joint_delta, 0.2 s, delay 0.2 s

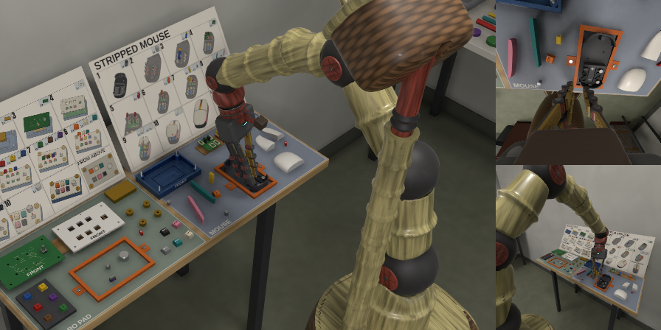R joints -7 13 25 91 -7 66 -9, 525 29 67, -26 -15 -96, 35 -94 5, 20. Torso joints 46. Base. Camera -556 874 1327, 59 -46 -67, -57 -82 6

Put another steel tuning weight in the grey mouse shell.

R421548489467536592550500 B500500500
